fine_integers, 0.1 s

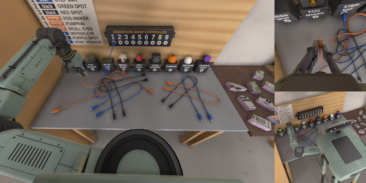R 698 333 97, 23 -5 -97, -13 -99 2, 13. Base. Head 1 53. Camera 230 2 539, 60 1 -80, 2 -100 0
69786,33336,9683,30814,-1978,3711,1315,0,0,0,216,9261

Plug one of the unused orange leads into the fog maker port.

73583,33518,5883,31195,7,3887,26,-2,-1,0,216,9261
